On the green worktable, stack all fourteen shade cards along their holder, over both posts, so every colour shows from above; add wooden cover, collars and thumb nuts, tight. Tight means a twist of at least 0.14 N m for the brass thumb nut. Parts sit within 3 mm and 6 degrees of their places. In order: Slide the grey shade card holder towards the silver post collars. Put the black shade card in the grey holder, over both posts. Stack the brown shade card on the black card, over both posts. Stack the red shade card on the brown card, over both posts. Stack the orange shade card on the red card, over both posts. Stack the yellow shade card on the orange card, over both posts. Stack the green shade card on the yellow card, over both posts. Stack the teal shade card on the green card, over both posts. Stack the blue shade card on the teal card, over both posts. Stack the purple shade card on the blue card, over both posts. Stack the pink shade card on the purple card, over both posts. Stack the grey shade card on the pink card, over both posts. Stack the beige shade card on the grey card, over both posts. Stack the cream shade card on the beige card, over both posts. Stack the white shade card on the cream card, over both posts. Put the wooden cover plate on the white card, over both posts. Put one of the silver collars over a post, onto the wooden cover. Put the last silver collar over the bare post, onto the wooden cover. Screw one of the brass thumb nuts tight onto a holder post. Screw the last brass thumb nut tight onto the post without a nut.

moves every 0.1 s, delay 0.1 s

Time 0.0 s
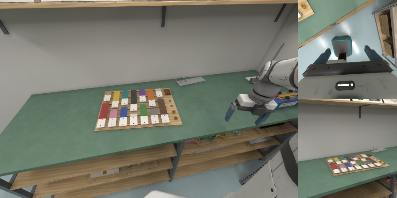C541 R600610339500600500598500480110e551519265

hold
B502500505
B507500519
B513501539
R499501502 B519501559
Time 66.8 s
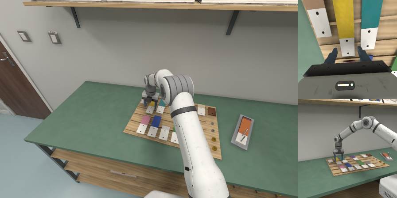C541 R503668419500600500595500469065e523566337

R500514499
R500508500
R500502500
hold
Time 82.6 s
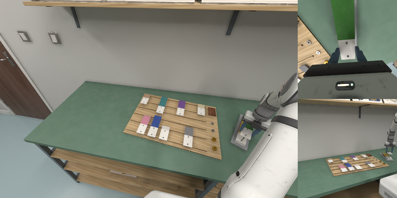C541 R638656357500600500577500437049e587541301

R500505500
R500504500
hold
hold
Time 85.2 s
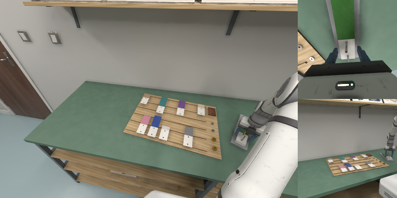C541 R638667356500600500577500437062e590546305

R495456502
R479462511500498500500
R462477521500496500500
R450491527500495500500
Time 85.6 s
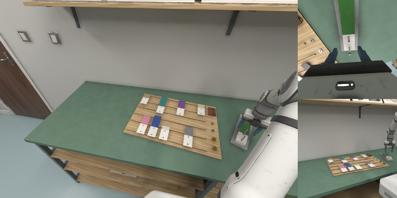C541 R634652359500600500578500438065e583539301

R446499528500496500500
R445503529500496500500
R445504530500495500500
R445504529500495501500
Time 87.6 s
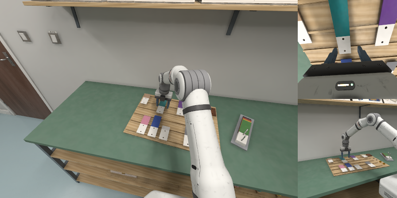C541 R524664417500600499595500469065e534561335

hold
R500499500
hold
hold
hold
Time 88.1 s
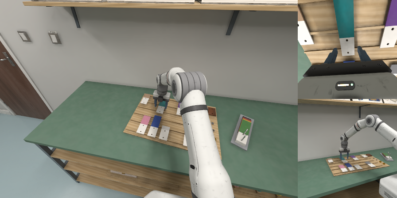C541 R521666419500600500595500470065e532563337

hold
R500506500
R500511500500500500493
R501514500
R501513499
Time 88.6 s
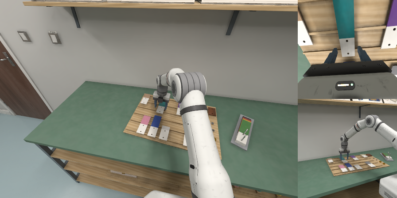C541 R521668419500600500595500470063e532564337

R500508499
hold
hold
R500500500500500500480
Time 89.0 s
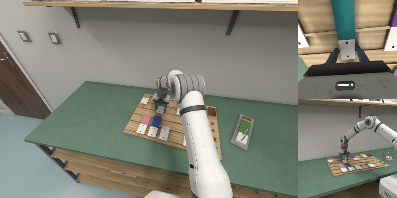C541 R522672419500600500595500470058e532565338

hold
hold
hold
hold
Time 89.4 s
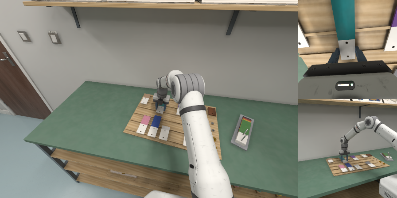C541 R522672419500600500595500470049e532565338

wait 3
R500491500
R500481499
R502466499500501500500
R506456497500502500500
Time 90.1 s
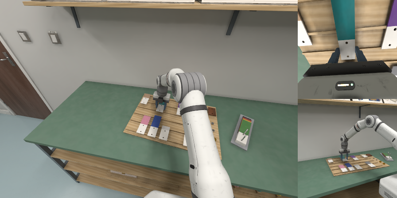C541 R522667418500600500595500470049e532563337

R520456489500503500500
R535466480500504500500
R546481475500505500500
R552494472499505500500
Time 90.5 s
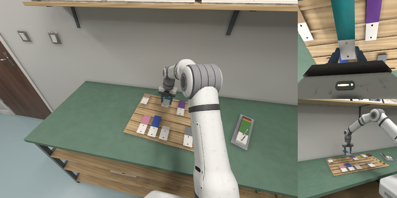C541 R532650413500600501594500465049e537552329

R554500471499505500500
R555500471500505500500
R554500471500505499500
R554501471500505499500
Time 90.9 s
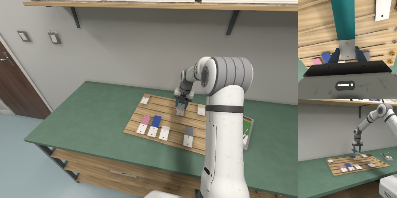C541 R556650401499600500591501458049e548544321

R554501471500505499500
R555500470499505500500
R554500471499505500500
R554500471500505499500
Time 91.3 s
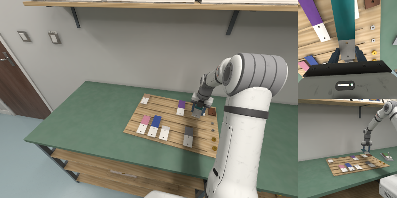C541 R579650388499600500587501451049e558539314

R554500471500505499500
R554500471500505499500
R555500472500505499500
R554500471499505500500
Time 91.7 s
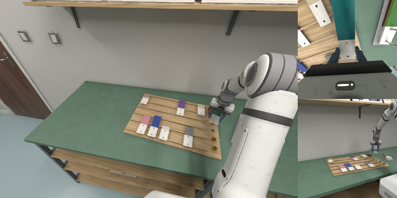C541 R602650376500600500583500445049e568537307

R554500471499505500500
R554501472500504499500
R550501474500503499500
R543502477500503499500
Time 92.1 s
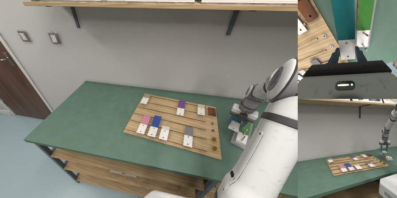C541 R626651363500600500579500439049e578538302

R532504483
R521503489500501500500
R510501495
hold
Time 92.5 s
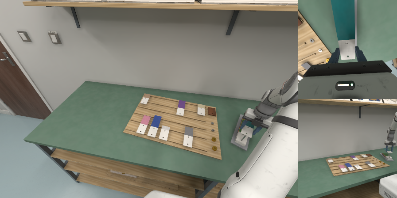C541 R638652357500600500578500437049e585540300

R500500500
hold
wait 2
R499502500
R500503500
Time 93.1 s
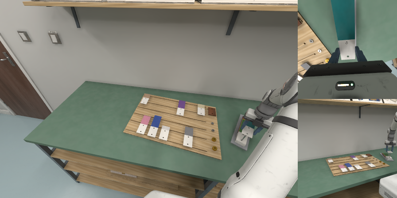C541 R638652357500600500578500437049e586540300

R500504500
R500505499
R500505499
R500505500
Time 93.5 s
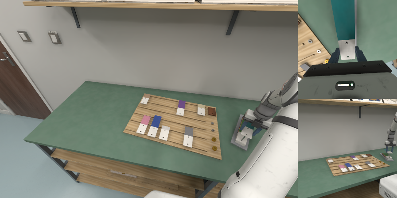C541 R638654356500600500578500437049e586541300

R500504500
R500504500
R500504500
R500505500
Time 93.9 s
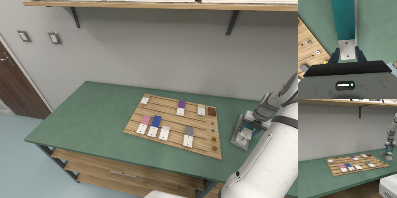C541 R638656357500600500578500437049e587541301

R500505500
R500504500
hold
hold
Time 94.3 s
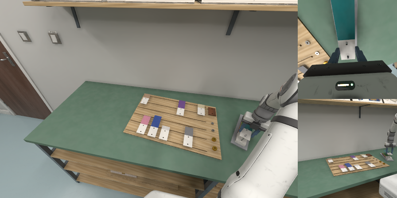C541 R638658357500600500578500437049e587542302

hold
R500504500
R500509500
R500515500
R500518500
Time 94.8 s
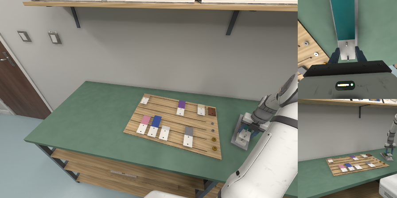C541 R638661357500600500578500437049e588543302

R500517500500500499500
R500512500
R500506500
hold
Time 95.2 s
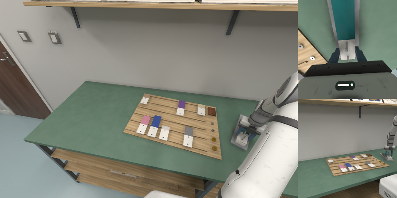C541 R638667357500600500578500437049e590546305

hold
hold
R500499500500500500514
R500499500500500500513
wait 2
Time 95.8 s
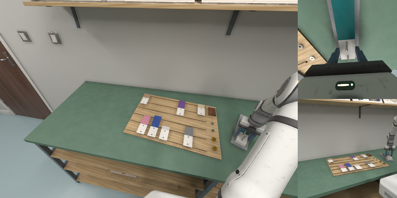C541 R638667357500600500578500437055e590546305

hold
hold
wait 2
R500492499
R500481499500500500503
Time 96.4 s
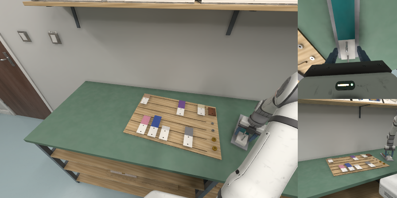C541 R638667357500600500578500437062e590546305

R498466500
R494457501500499500500
R475464503500497500500
R454479504500496500500
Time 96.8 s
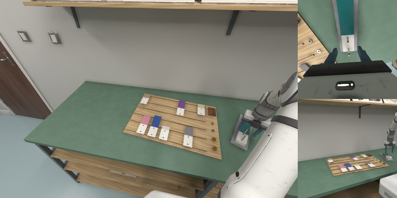C541 R636652357501600500579500438065e585540301

R441493506500496501500
R439500506500496501500
R439504506500496500500
R438504506500495500500
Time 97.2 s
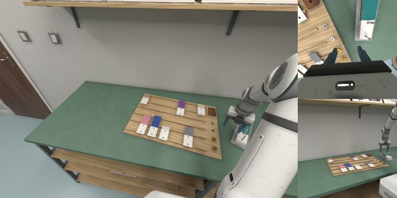C541 R611650359500600500582500443065e573533297

R437503506500495501500
R438503506500495501500
R438504506500494501500
R438504506500494501500
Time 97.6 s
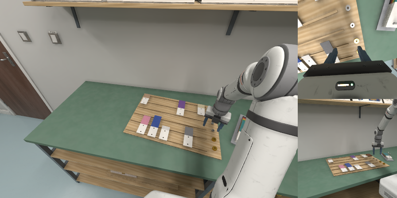C541 R585651362501600500586499449065e561530297

R438503506500495501500
R438503506500495501500
R438503507500494501500
R438504507500494501500
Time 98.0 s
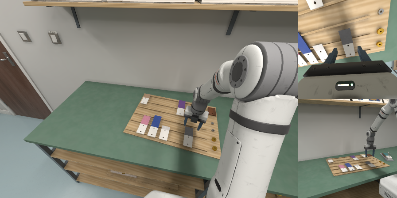C541 R558653365501600500590500457065e550528297

R438504507500495501500
R438504507500496500500
R439508507500496500500
R441514507500495501500
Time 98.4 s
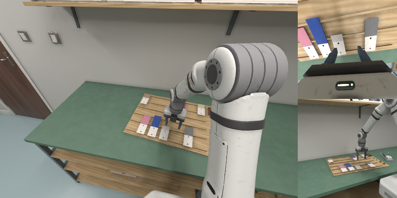C541 R531654367501600500593499463065e539529300

R446520507500496501500
R453523506500497501500
R466521504500498501500
R480515503500498501500
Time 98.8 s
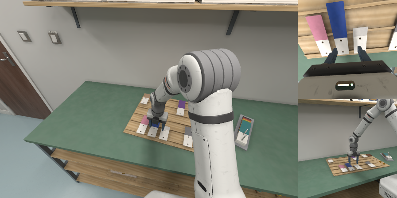C541 R510663370501600500595499468065e529535307

R491508502
hold
hold
hold
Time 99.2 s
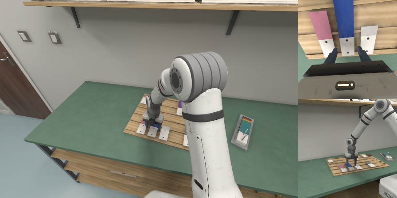C541 R506666370500600500595500470065e525537310

hold
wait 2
R500505500
R500511500500500500493
R500514500
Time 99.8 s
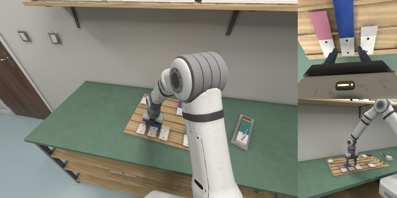C541 R506667370500600500595500470065e525538311

R500513499
R500508499
hold
hold
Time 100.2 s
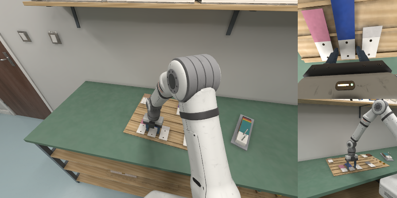C541 R506672370500600500595500470058e524540314

R501500500500500500480
hold
R500500500
hold
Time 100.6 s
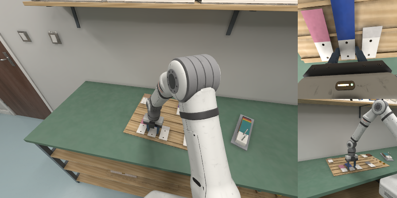C541 R506672370500600500595500470049e524540314

hold
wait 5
R500492500
R500482500
R502466499500501500500
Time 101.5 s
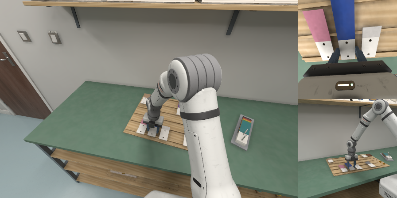C541 R506670370500600500595500470049e524540313

R506456499500502500500
R523457497500503500500
R540467496500504500500
R554482495500505500500
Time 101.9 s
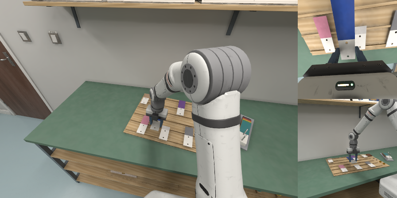C541 R513653370500600500594500466049e529532303

R559494494500505499500
R561500493500505499500
R562501494500505499500
R562501493500505499500
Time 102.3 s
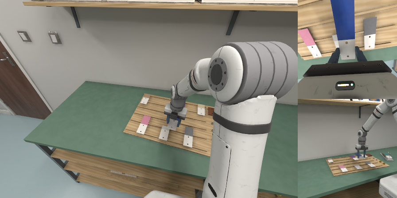C541 R538650367499600500591501459049e540528297

R562501494500505499500
R562501494500505499500
R562501494500505499500
R562501494500505499500
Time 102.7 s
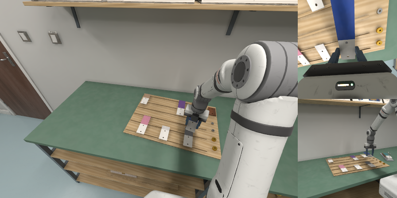C541 R564650364500600500588500453049e550528296

R562500494500506499500
R562500494500506499500
R562501494500505499500
R562501494500504499500
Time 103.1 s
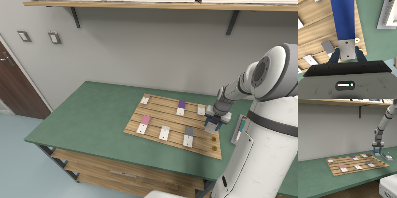C541 R591650361500600500584500445049e561529296

R562501494500504500500
R562501494500504500500
R562501494500504499500
R557502495500504499500
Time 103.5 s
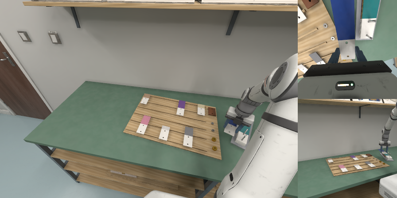C541 R617651358499600500580501440049e573533298

R550503496500503499500
R538504497500502499500
R524504498
R511502499
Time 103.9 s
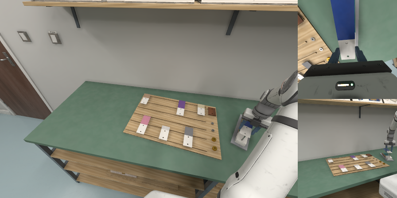C541 R636652356499600500578501437049e584539299

R504500500
hold
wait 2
R499502500
R499503500
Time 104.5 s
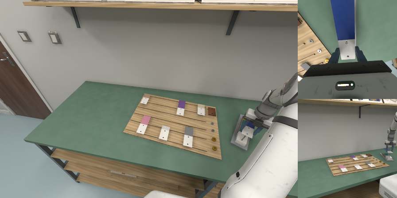C541 R638652356500600500578500437049e585540300

R500504500
R500505500
R500505500
R500505500
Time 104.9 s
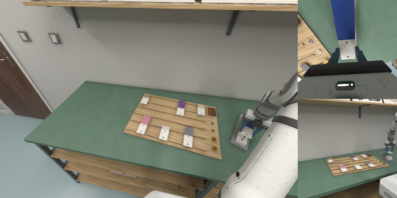C541 R638654356500600500578500437049e586541300

R500504500
R500504499
R500504500
R500505500
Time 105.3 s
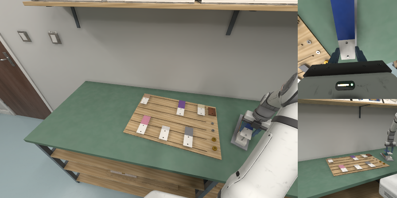C541 R638656356500600500578500437049e587541301

R500505500
R500503500
R500501500
hold
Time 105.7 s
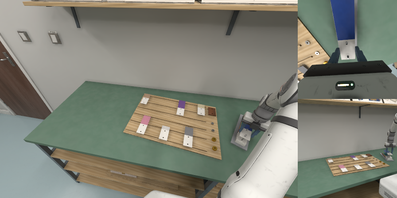C541 R638658356500600500578500437049e587542302

hold
R500504500
R500508500
R500514500
R500517500
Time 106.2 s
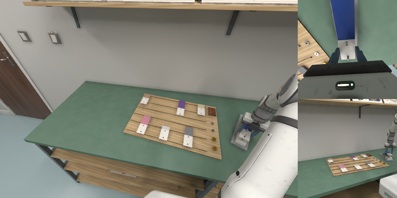C541 R638660357500600500578500437049e588543302

R500515499
R500510499
R500505500
hold
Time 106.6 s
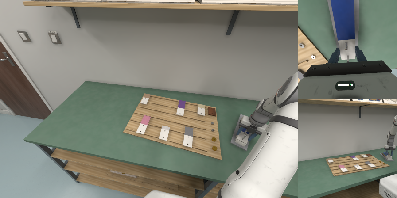C541 R638666356500600500578500437049e590545304

R500500500
hold
R500500500500501500515
R500499500500501500513
hold
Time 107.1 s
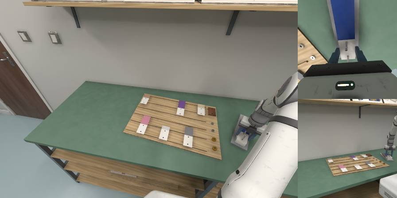C541 R638667356500600500577500437049e590546305

hold
hold
hold
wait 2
R500491500
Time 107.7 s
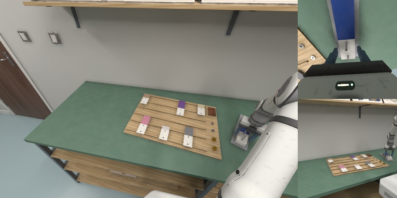C541 R638666356500600500577500437062e590546305

R500480500500499500503
R497465501
R491457505500498500500
R474467518500496500500
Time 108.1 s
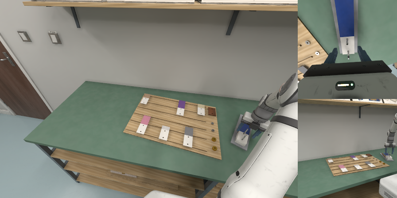C541 R637656357500600500578500437065e587542302

R457486531499495500500
R449500537499494500500
R448504537500493500500
R447505536500493501500
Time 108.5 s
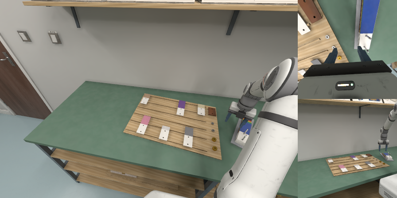C541 R619650370501600500583499444065e577538304

R447505538500493501500
R447505538500492501500
R448505537501492500500
R448505537501493500500
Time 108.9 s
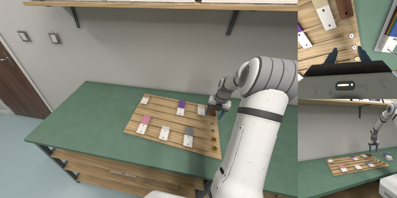C541 R597652386500600499589499454065e568541312

R448505538501493501500
R448509537500493501500
R450514535500493500500
R454520533501494500500
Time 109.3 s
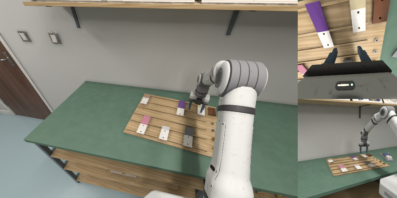C541 R574656402500600499593499463065e559547322

R460524529501495501500
R472521520
R483516512500498500500
R492508505
